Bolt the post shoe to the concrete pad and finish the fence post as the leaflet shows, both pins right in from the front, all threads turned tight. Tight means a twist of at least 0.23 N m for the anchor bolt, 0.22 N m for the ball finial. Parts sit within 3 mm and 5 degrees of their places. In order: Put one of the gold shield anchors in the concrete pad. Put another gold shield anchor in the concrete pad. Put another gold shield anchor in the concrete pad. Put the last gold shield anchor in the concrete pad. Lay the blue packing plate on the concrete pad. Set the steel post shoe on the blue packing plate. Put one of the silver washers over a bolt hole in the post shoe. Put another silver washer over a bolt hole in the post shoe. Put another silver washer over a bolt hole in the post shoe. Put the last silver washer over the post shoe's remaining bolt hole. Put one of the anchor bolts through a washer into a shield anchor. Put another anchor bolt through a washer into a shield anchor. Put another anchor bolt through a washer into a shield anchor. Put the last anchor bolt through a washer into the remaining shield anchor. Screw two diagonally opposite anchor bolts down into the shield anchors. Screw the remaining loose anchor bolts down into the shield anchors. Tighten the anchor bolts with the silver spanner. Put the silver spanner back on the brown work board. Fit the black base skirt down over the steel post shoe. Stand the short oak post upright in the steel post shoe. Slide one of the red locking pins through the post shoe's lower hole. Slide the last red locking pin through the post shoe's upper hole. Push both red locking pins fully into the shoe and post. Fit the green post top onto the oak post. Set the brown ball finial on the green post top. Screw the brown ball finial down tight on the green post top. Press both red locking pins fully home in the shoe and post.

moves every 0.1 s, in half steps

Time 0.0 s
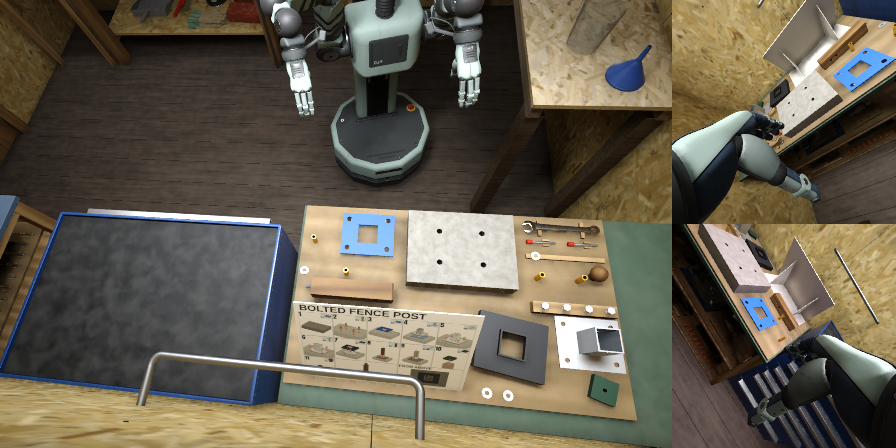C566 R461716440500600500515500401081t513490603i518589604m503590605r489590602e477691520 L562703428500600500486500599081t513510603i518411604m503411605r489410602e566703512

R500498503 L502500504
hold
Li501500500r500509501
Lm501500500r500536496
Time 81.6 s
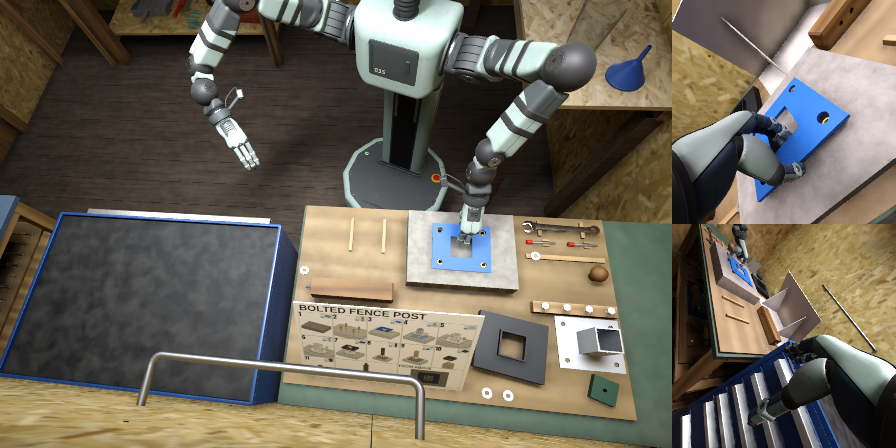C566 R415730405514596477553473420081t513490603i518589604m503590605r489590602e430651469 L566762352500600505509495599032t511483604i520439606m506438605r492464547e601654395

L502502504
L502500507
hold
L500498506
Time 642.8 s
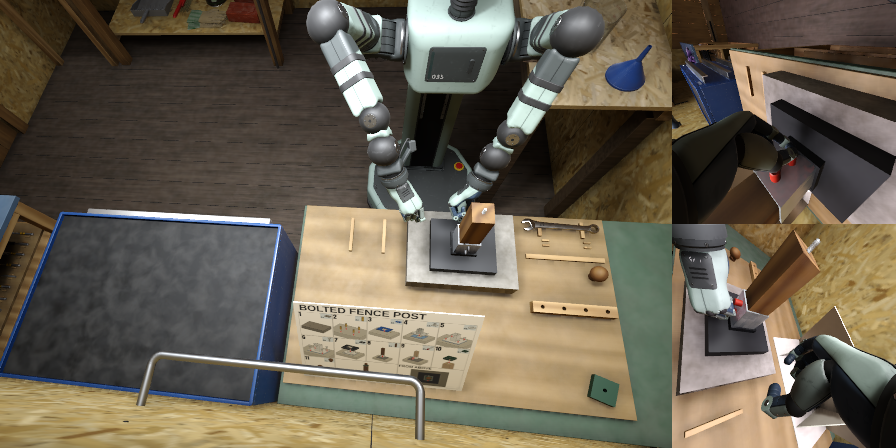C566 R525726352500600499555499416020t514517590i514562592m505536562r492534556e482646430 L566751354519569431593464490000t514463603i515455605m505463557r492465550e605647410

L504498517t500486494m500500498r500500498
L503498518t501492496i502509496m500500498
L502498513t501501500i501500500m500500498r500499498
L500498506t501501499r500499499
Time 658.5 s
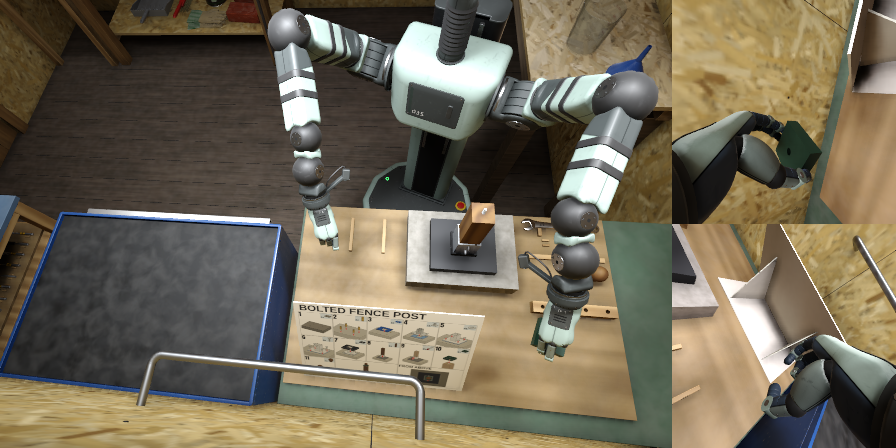C566 R475726338500600499523499403020t514517590i514562592m505536562r492534556e462646426 L588708273534593485544499590053t513493605i519427606m505427605r491464546e610641364

B494492510
L500498506 B485481527
B477470542
B474465548
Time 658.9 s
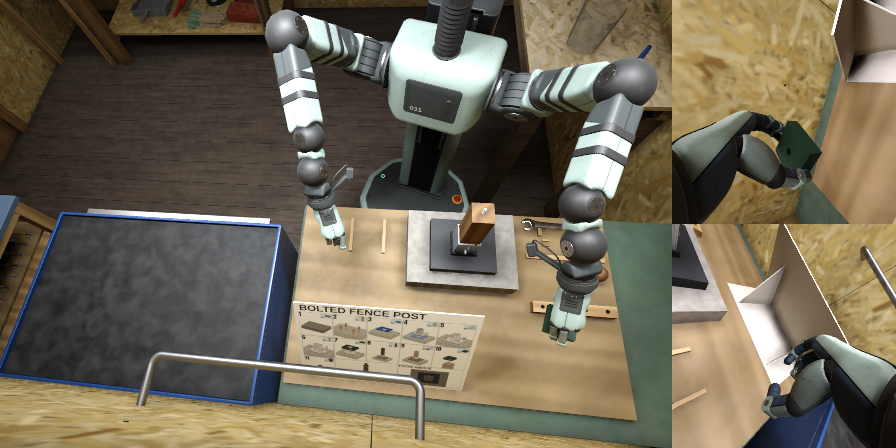C566 R479727338500600500528500404020t514517590i514562592m505536562r492534556e459646428 L596709280535593487538498592053t513493605i519427606m505427605r491464546e613641377

B474466546
B480475534
B490487517
B494493512
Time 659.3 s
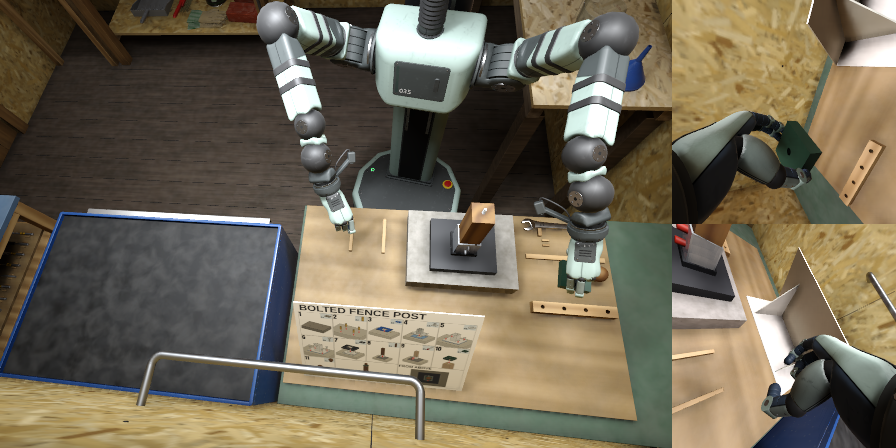C566 R484726347500600498540498408020t514517590i514562592m505536562r492534556e456647429 L607707303536593490527500596053t513493605i519427606m505427605r491464546e613641395

B486487523
B474477540
B467470549
B467470549
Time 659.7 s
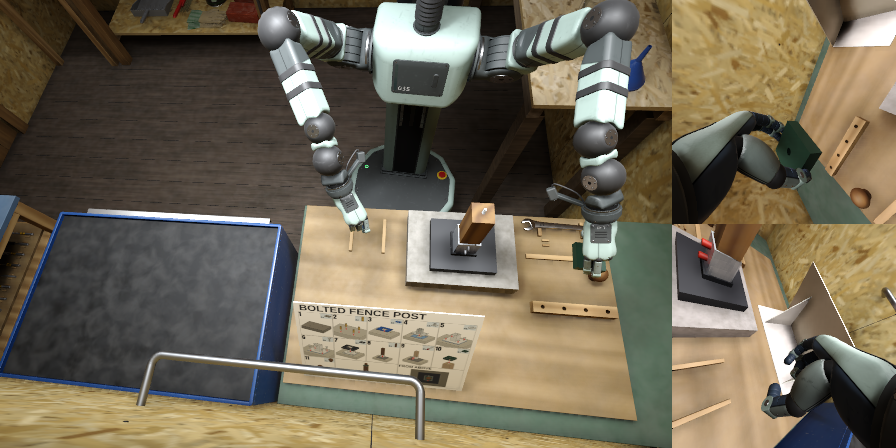C566 R493726350500600499549499413020t514517590i514562592m505536562r492534556e454646433 L620709320537593495516499599053t513493605i519427606m505427605r491464546e615641415

B473476538
B486487520
hold
hold
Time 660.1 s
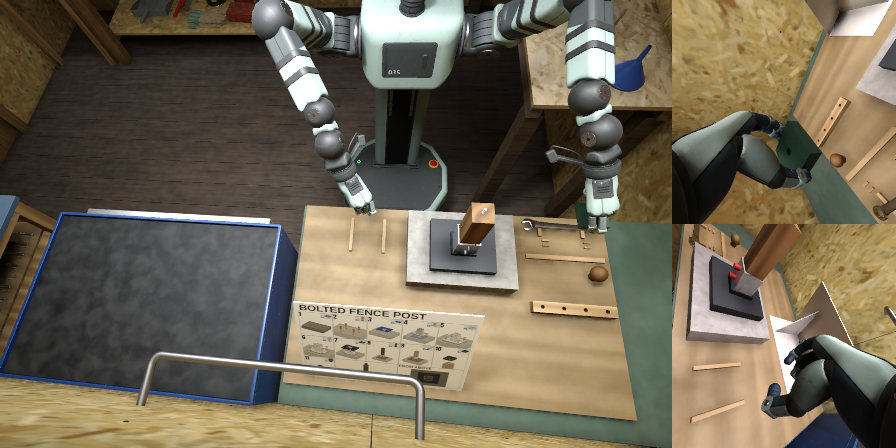C566 R496726357501600499556499417020t514517590i514562592m505536562r492534556e453647434 L624708336537593497509499600053t513493605i519427606m505427605r491464546e614641428

L508504497500500500500
hold
hold
hold
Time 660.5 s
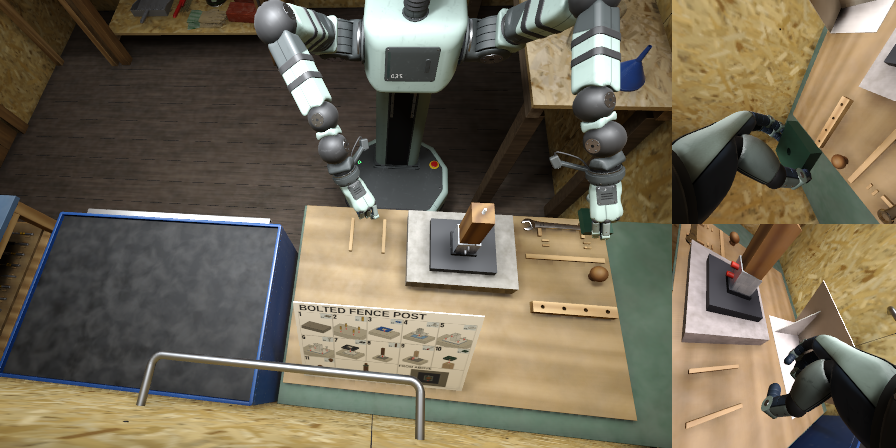C566 R497726356500600499556499417020t514517590i514562592m505536562r492534556e453646434 L626708335537593497509500600053t513493605i519427606m505427605r491464546e614641428

hold
hold
hold
R502496504 L498494506
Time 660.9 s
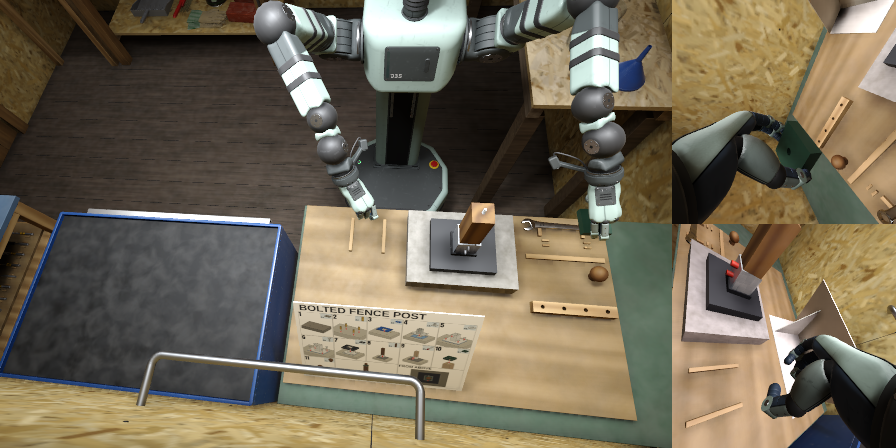C566 R497727355500600499556499417020t514517590i514562592m505536562r492534556e453646434 L626709334537593497509499600053t513493605i519427606m505427605r491464546e614641428

R508482499494496495500 L484480510
R518470492489494491500 L465466507
R528458482486490485500 L448454505
R538446475482486481500 L432444505
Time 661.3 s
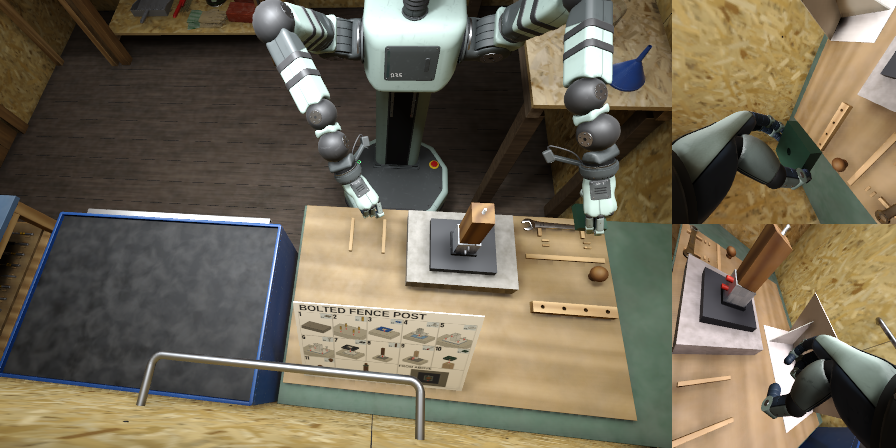C566 R500722354505600494558492419020t514517590i514562592m505536562r492534556e452647434 L621704336537593497509499600053t513493605i519427606m505427605r491464546e610638430

R542440473479486479500 L423444507
R546436474479486479500 L417452510500502500500
R548434472477484478500 L410466512
R548436472478484476500 L406480511
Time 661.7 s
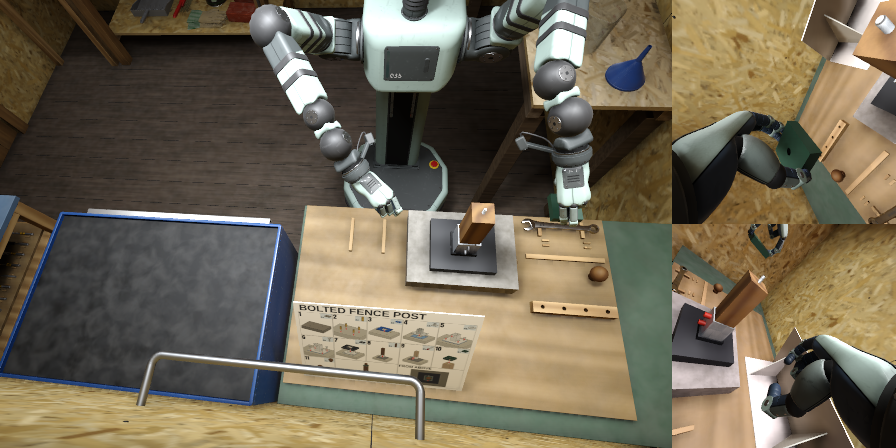C566 R512706346524595478565467431020t514517590i514562592m505536562r492534556e450649433 L601692337537593496510500599053t513493605i519427606m505427605r491464546e599634432

R546436471478484476500 L403492508
R546438471479484479500 L403498508
R543442474480486480500 L404498510500502500500
R540448479482488481500 L409498511
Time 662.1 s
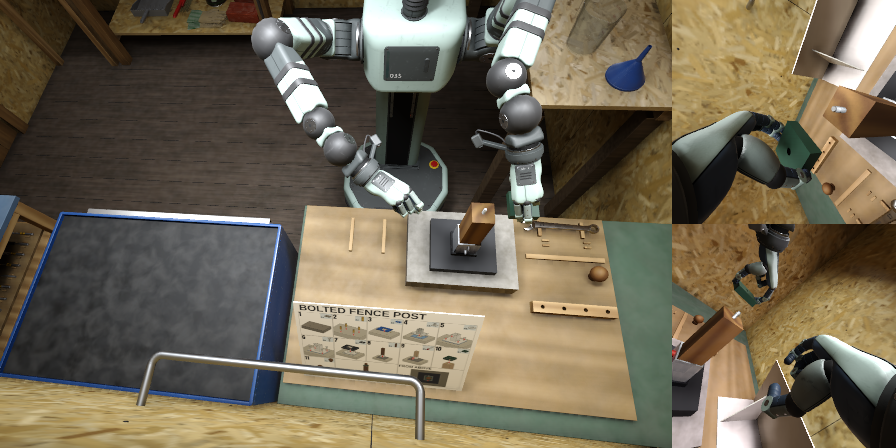C566 R522693338541585467565447445020t514517590i514562592m505536562r492534556e451653428 L579691339537593496511500599053t513493605i519427606m505427605r491464546e586633432

R532460485485490487500 L420500510
R525472490489492491500 L436502510
R514484496495496493500 L462510507
L486518504t502485499i500507500m499508500
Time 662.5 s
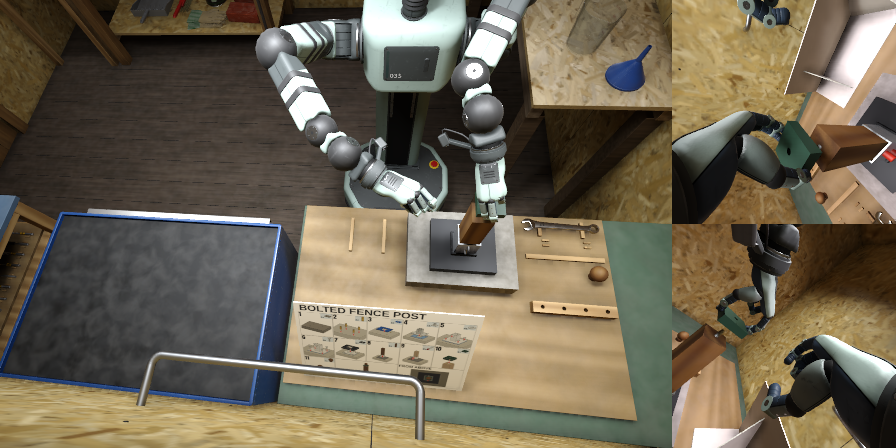C566 R527686335550579463563438454020t514517590i514562592m505536562r492534556e453656425 L565692341538593496511500599053t513493605i519427606m505427605r491464546e578634431

R502498501498500499500 L497514503
hold
hold
hold
hold
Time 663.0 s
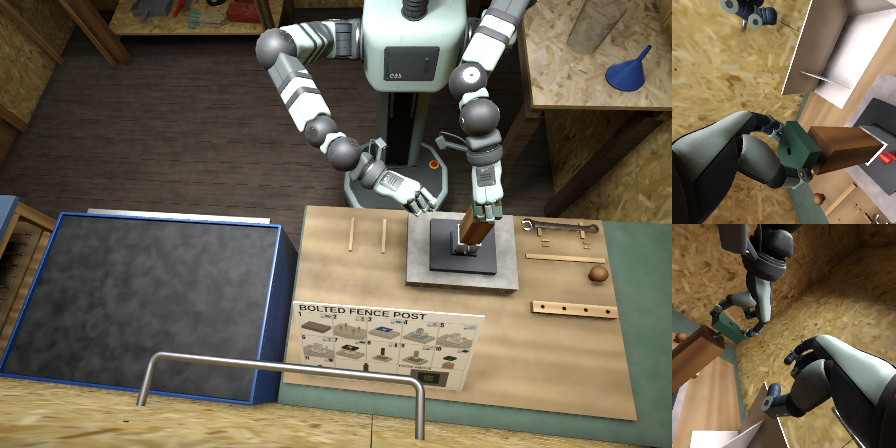C566 R527686335550578463563438454020t514517590i514562592m505536562r492534556e453656425 L564694341537593496511500599053t514493605i520427606m505427606r491464546e578635431

hold
Lt499484499
R503498503 L504498501
hold
hold
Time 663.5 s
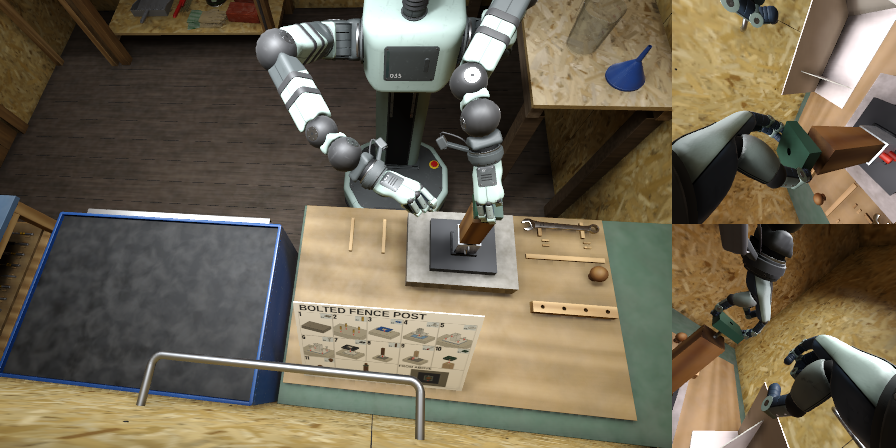C566 R527686335550578463563438454020t514517590i514562592m505536562r492534556e453656424 L564694341537593496511500599053t513493605i520427606m505427606r491464546e578635431

R502500504
hold
R500498503 L502500504
L502506504500502497500
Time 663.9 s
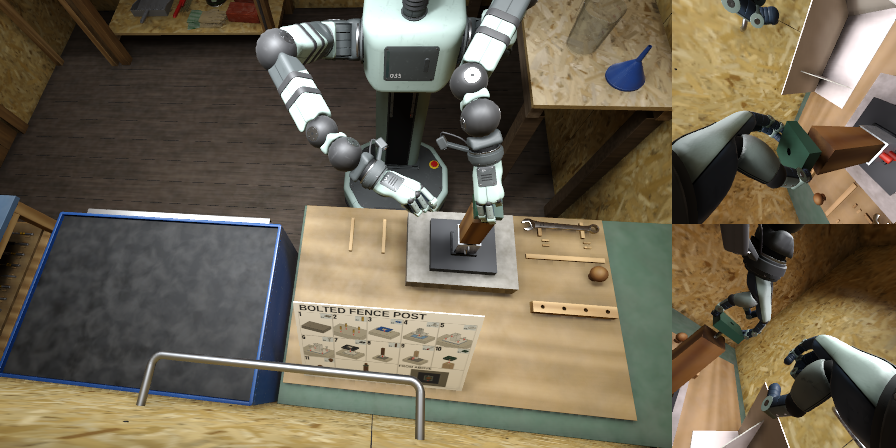C566 R527686335550578463563438454020t514517590i514562592m505536562r492534556e453656425 L565694341537593496511500599053t513493605i520427606m505427606r491464546e578635431

L500512503498504496500
L500516503498502496500
L500516503
L500514503
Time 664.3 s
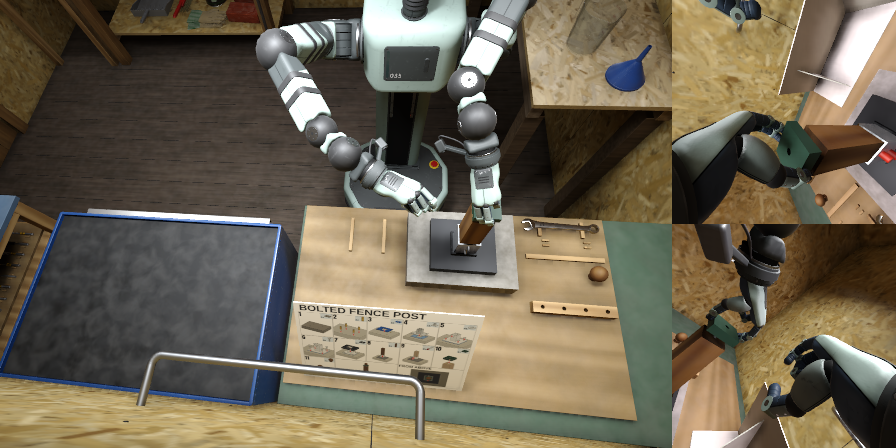C566 R527686335550578463563438454020t514517590i514562592m505536562r492534556e453656425 L564697341540592495513500599053t513493605i520427606m505427606r491464546e577635430

L502514504
L503514503
L502514501e506508487
L500512503
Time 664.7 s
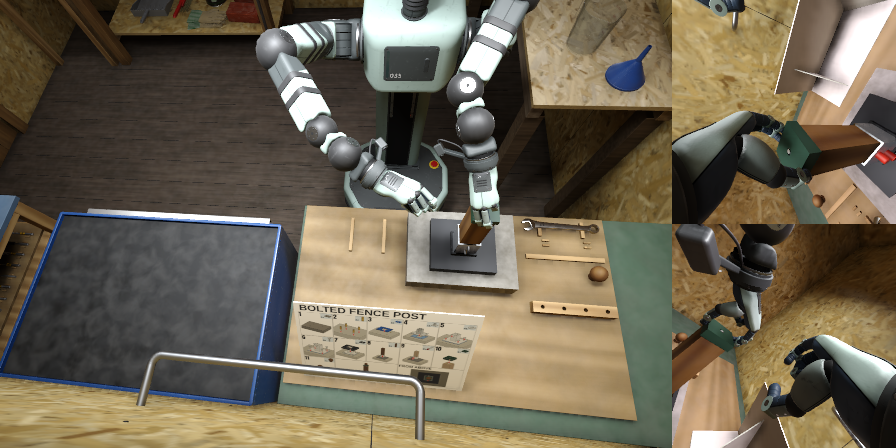C566 R527686335550578463563438454020t514517590i514562592m505536562r492534556e453656425 L565701341540592495513500599053t513493605i520427606m505427606r491464546e578636429

L500512503
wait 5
Lt500492500i500504500m500504500
Lt501500500i500500501m500501500
Lt500501500i500499500m500499500
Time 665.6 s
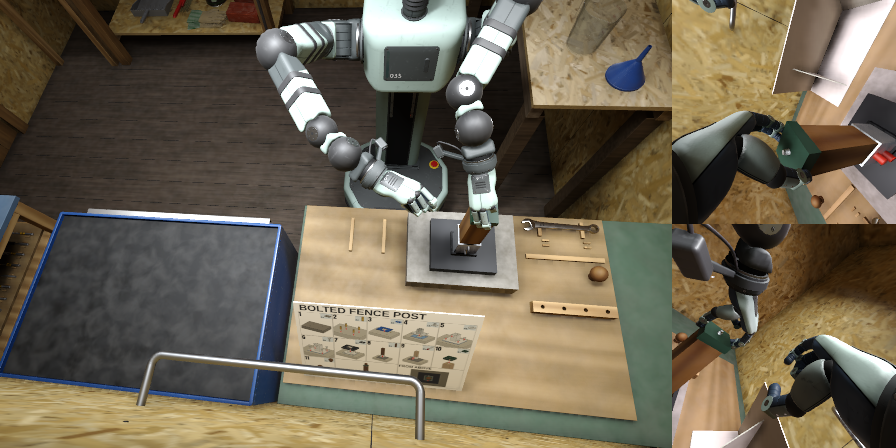C566 R527686335550578463563438454020t514517590i514562592m505536562r492534556e453656425 L564702341540592495513500599056t513495605i520426606m505426606r491464546e578636428

hold
L503500503t500501500i500499500m500499500
Li500499500m500499500
Lt500505500i500495500m500495500
Lt500508500i500492500m500492500r500501504
Lt500510500i500491500m500491500
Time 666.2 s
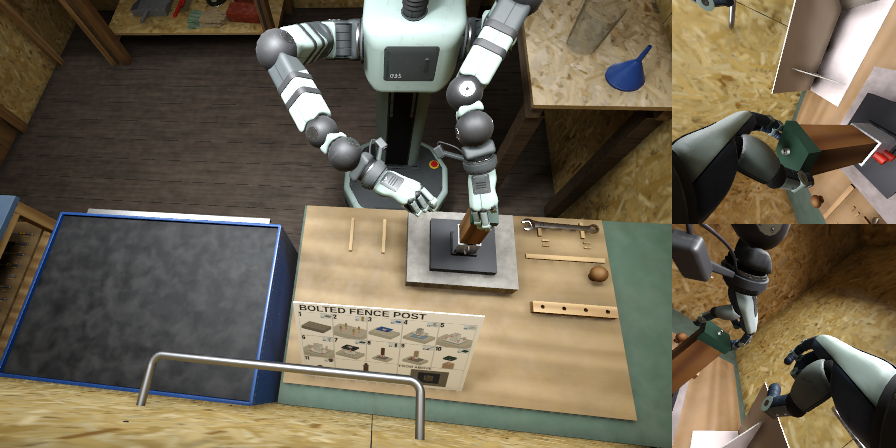C566 R527686335550578463563438454020t514517590i514562592m505536562r492534556e453656425 L565703341540592495513500599066t513500605i520420606m505421606r491465547e578636428

Li500495500r501501504
Lm501498499r501501505
Li500501500
Lr500500503
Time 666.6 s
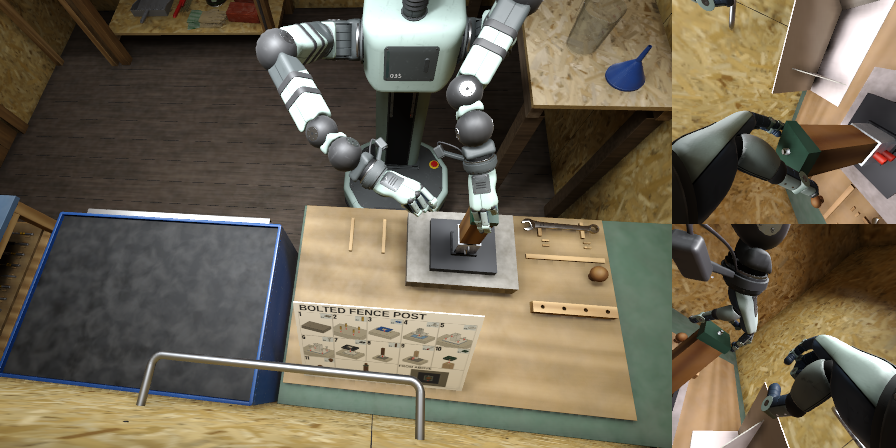C566 R527686335550578463563438454020t514517590i514562592m505536562r492534556e453656425 L565703341540592495513500599078t513506605i520415606m505416605r492466554e578636428

Lr500500502
hold
hold
L502480501
L507462501t500499500i500501500m500502500
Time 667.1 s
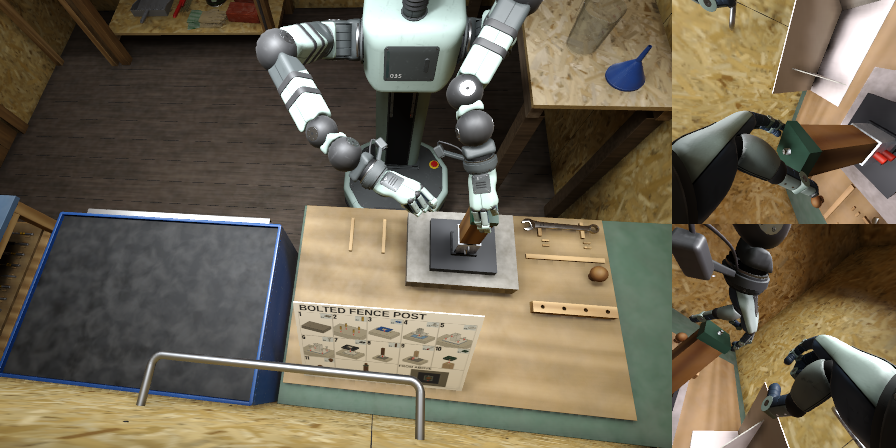C566 R527686335550578463563438454020t514517590i514562592m505536562r492534556e453656425 L565701341540592495513500599078t513506605i520416606m506416605r492466555e578636429

L531462498499496504500t500496500i500504500m500505500
L559476493499490507500t500496500m500505500
L584490485496486510500t500496500i500504500m500504500
L598496482497486513500t500499500i500499500m500501500
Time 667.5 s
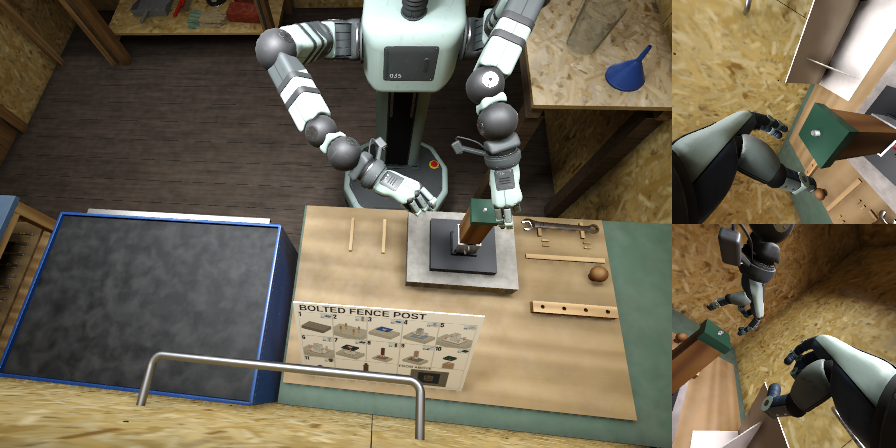C566 R527686335550578463563437454020t514517590i514562592m505536562r492534556e453656425 L576696339535593496506502600068t513502605i520420606m505421605r492466555e585635429

L604498481497484513500t500495500i500501500m500503500r500500499
L602498483498484511500t499500500i500500499m500501500r499500500
L601498484498484511500t499500500i500499500m500501500
L602498483497484513500t500494500i500502500m500503500r500500499
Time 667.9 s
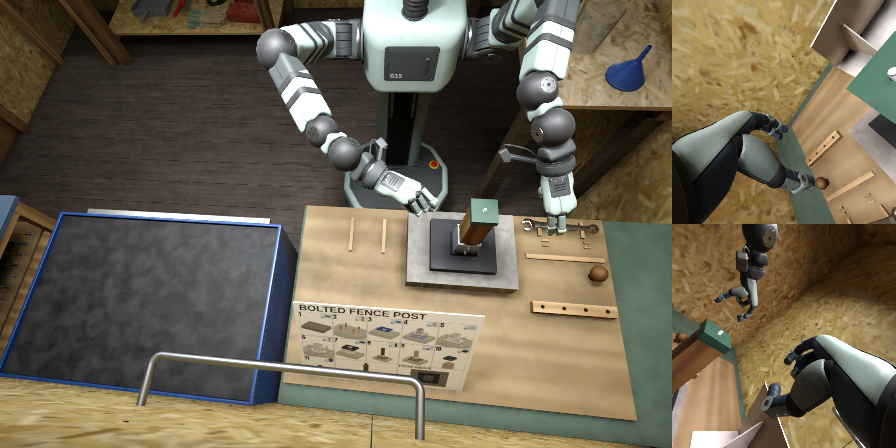C566 R527686335550578463563438454020t514517590i514562592m505536562r492534556e453656425 L598696334526596499494503600066t512500605i520420605m505423605r491466555e598637427

L604498481497482513500t500500499i500502500m500499500r501500500
L602500480498482514500t500499500m500501500
L598510482500484513500t500502500m500499500r500500501
L595524485498486511500m500499500
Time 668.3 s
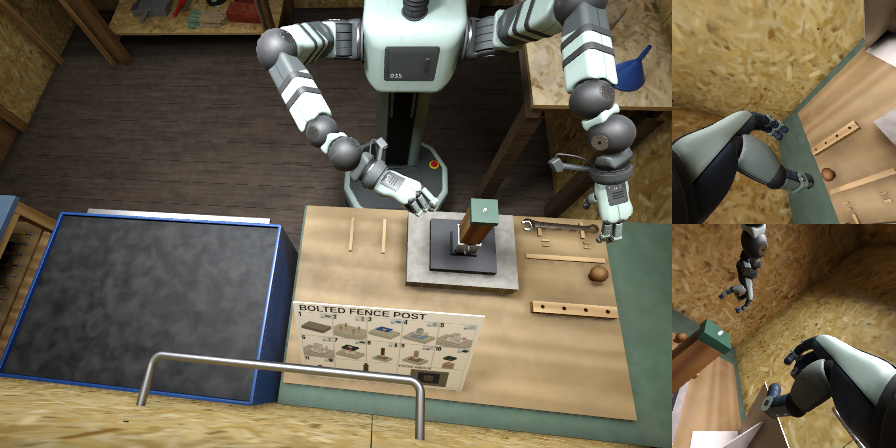C566 R528686335550578463563438454020t514517590i514562592m505536562r492534556e453656425 L620697328516599501481502598063t513498605i520422605m505423605r492466555e608642423

L584546485496486510500
L570566489498488509500
L555580492498490506500
L543586493498492506500
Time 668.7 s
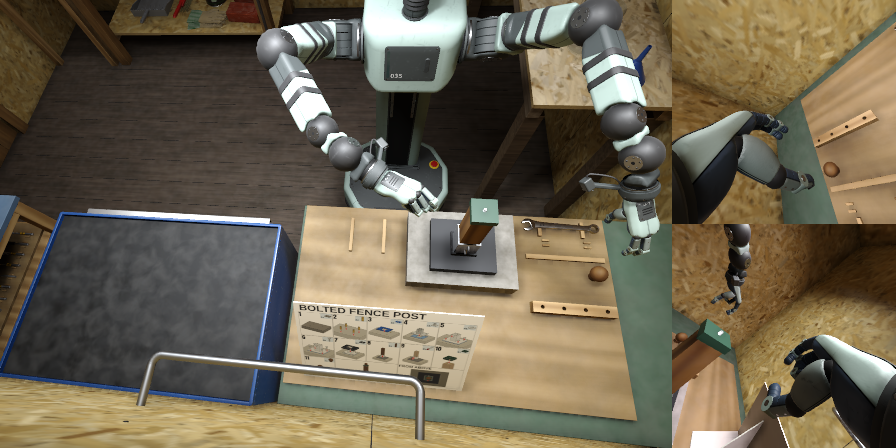C566 R528686335550578463563438454020t514517590i514562592m505536562r492534556e453656425 L637711325509600501471502596064t513499605i520422605m505422605r492466556e617650419

L539590494499494504500
L539590494499494504500
L539590494498494506500
L541590493498494506500
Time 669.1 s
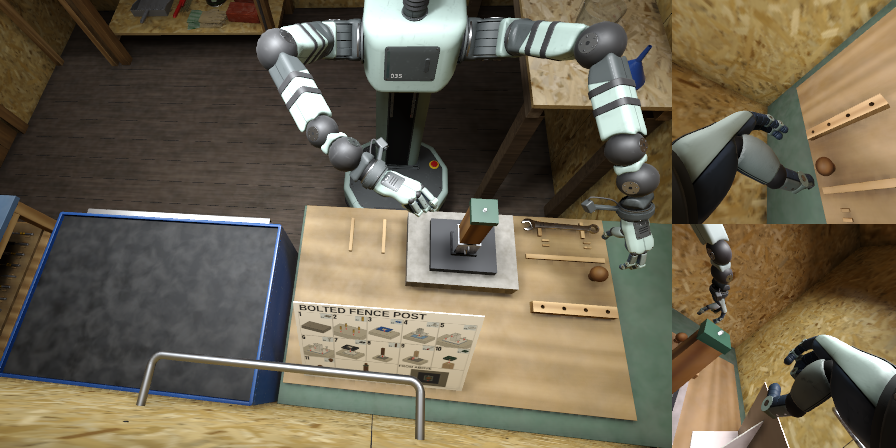C566 R528686335550578463563438454020t514517590i514562592m505536562r492534556e453656425 L645729323505600501467501594064t513499605i520422605m505422605r492466556e624661413

L541590496499492504500
L539588494499492504500
L536582495498494506500
L530572496497496503500
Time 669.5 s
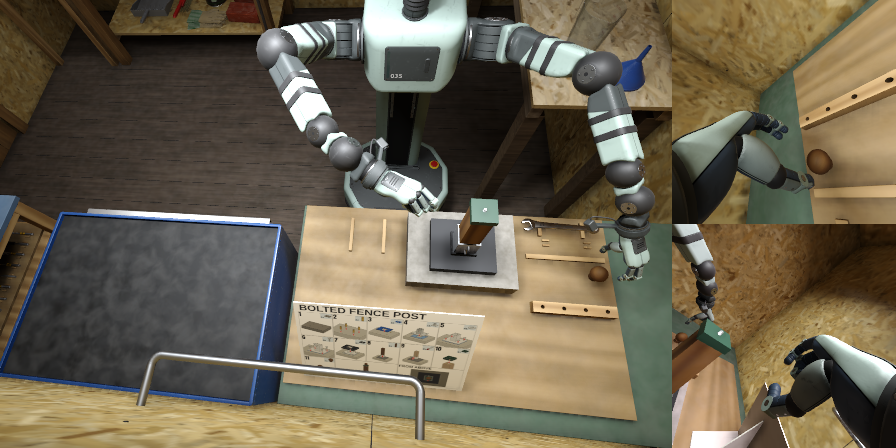C566 R528686335550578463563438454020t514517590i514562592m505536562r492534556e453656425 L655751321501600501462500592064t513499605i520422605m505422605r492466556e627676408

L518554500499496502500
L506534502499498502500
L499516504
L497504503
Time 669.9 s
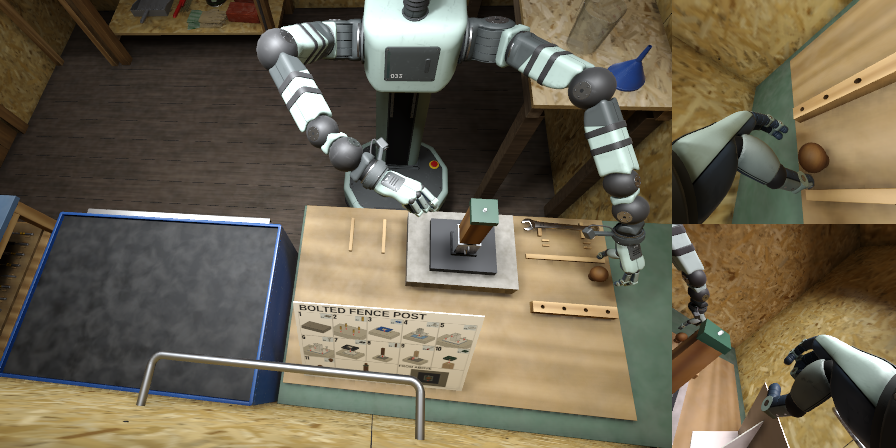C566 R528686335550578463563438454020t514517590i514562592m505536562r492534556e453656425 L658760320499600500460500592064t513499605i520422605m505422605r492466556e628683406

hold
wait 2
L497496503
hold
L495494503
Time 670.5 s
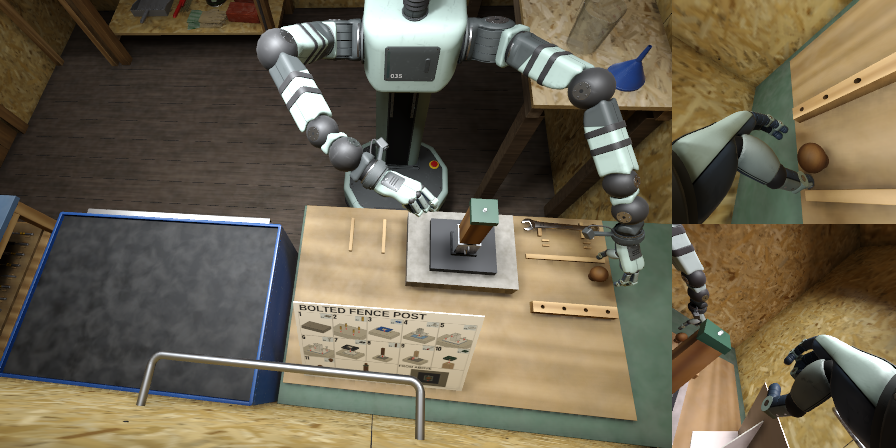C566 R528686335550578463563438454020t514517590i514562592m505536562r492534556e453656425 L658761320499600500460500592064t513499605i520422605m505422605r492466556e628683406

L493494505
L495496503
hold
hold
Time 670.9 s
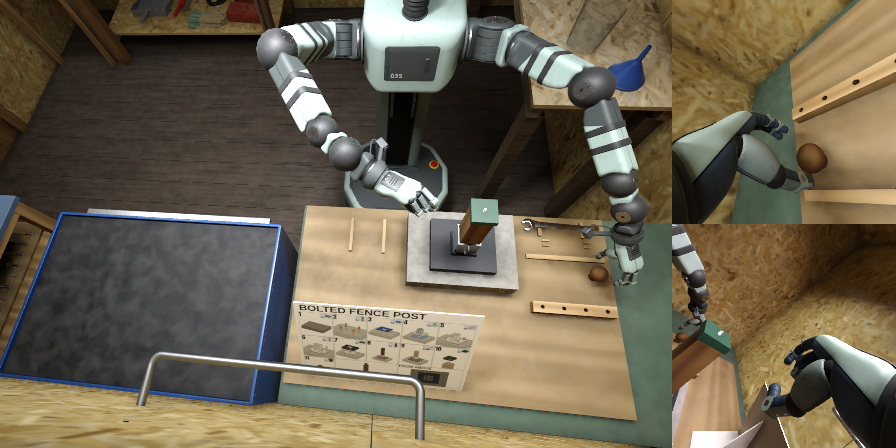C566 R528686335550578463563438454020t514517590i514562592m505536562r492534556e453656425 L657760320499600500460500592064t513499605i520422605m505422605r492466556e628682406

L497500503
L497516503
L499532504
L499536504
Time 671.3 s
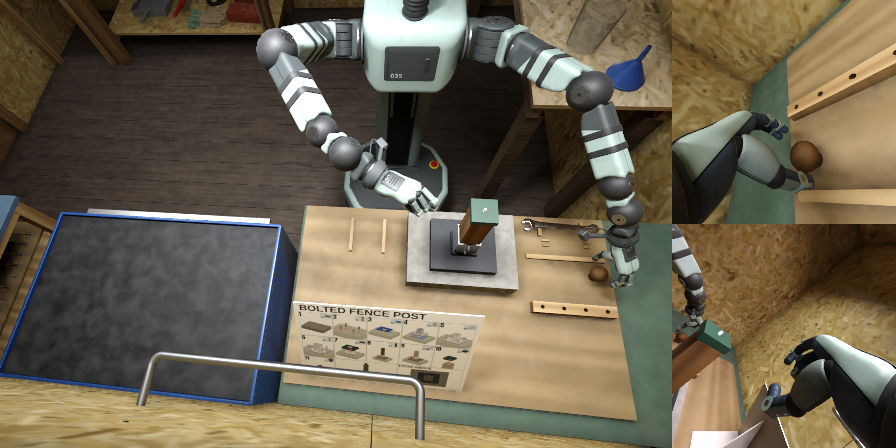C566 R528686335550578463563438454020t514517590i514562592m505536562r492534556e453656425 L657765320499600500460500592064t513499605i520422605m505422605r492466556e628685405

L499532504
L497528503501500498500
L497524503
L497514503
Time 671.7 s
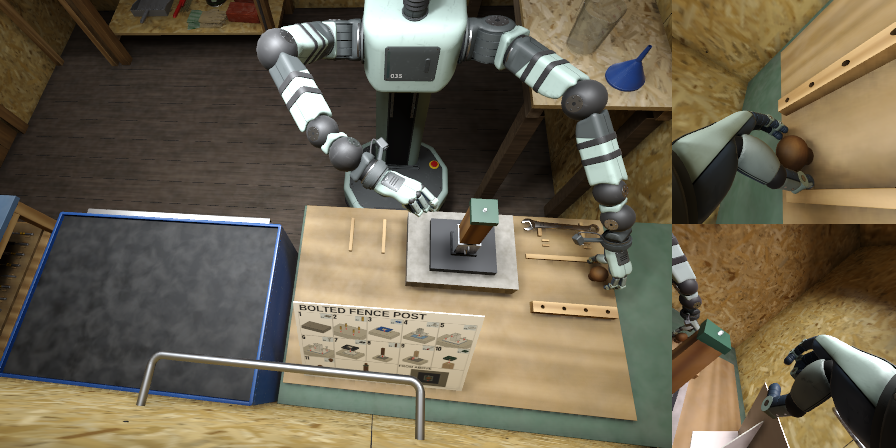C566 R528686335550578463563438454020t514517590i514562592m505536562r492534556e453656425 L657772321500600501460499592064t513499605i520422605m505422605r492466556e627690404

hold
hold
Lt500499500i500502500m500502500
Lt500496500i500505500m500505500
Lt500492500i500508500m500509500
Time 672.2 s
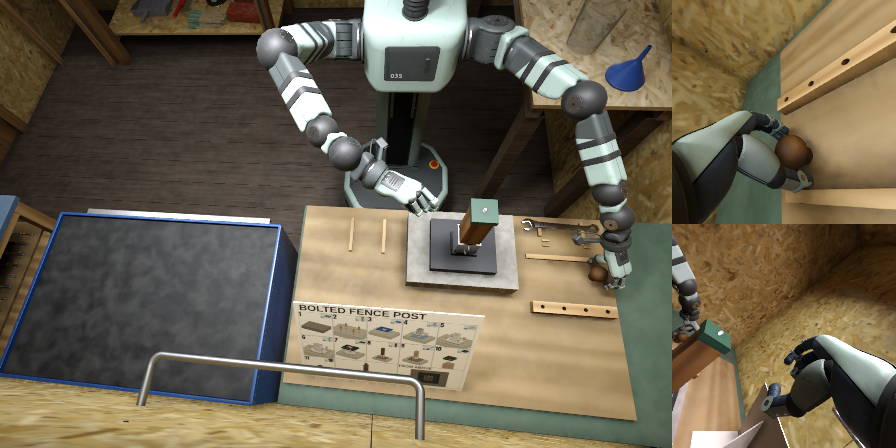C566 R528686335550578463563438454020t514517590i514562592m505536562r492534556e453656425 L657772320500600501460499592058t513496605i520426605m505426605r492466556e627690404

Lt500490500i500510500m500510500
Lt500489500i500511500m500511500
Lt500490500i500505500m500505500
Lt500497500i500505500m500505500
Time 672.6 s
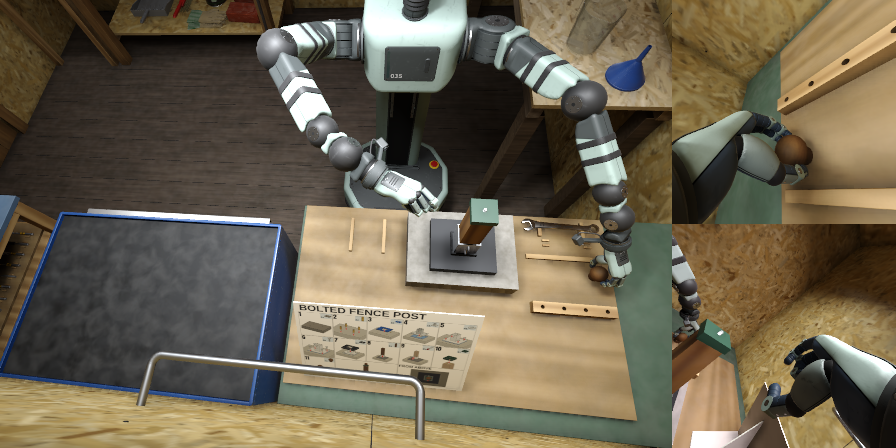C566 R528686335550578463563438454020t514517590i514562592m505536562r492534556e453656425 L657772320500600501460499592039t513487605i520435605m505435605r492466556e627690404

Li500502500m500502500
Lt501492498i500505499m500505498r500500498
Lt501484497i499507499m500507498
Lt501483497m500507498r500500497
Lt501482497i499509499m500509498
